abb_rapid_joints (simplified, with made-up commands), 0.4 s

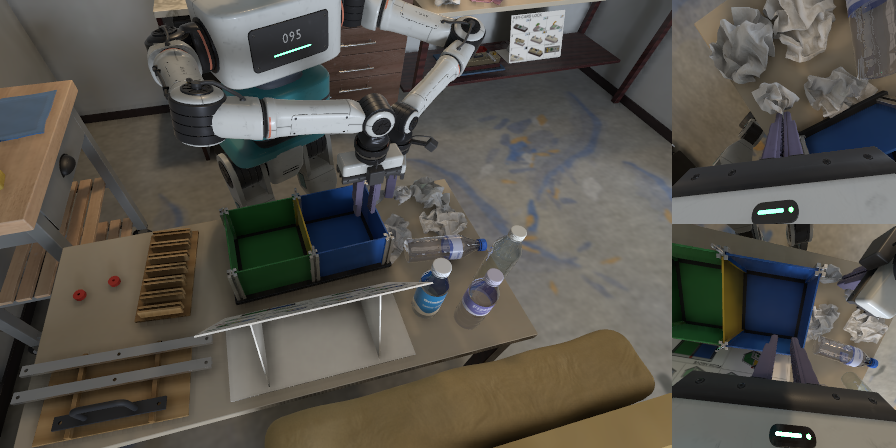R joints 99 13 -102 85 -80 81 89, 468 -20 951, -1 -1 -100, 32 95 -1, 24. L joints 80 41 -102 114 -106 76 -54, 381 151 823, 0 0 -100, 76 -65 0, 2. Torso joints 384. Base. Camera 892 -409 1616, -50 36 -79, 58 82 1
T_ROB_R: MoveAbsJ [99.4,13.1,-102.1,85.5,-79.6,81.4,89.4], v10, fine, tool0;
T_ROB_R: g_MoveTo 23.9;
T_ROB_L: MoveAbsJ [79.8,40.6,-102.5,114.3,-105.5,76.1,-54.1], v10, fine, tool0;
T_ROB_L: g_MoveTo 2.3;
Set_torso [383.5];
Set_base [0.0,0.0,0.0];

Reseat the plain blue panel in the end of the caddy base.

T_ROB_R: MoveAbsJ [96.3,5.1,-102.6,75.2,-80.7,80.2,87.6], v150, fine, tool0;
T_ROB_L: g_MoveTo 0.0;
Set_base [0.1,0.0,0.0];
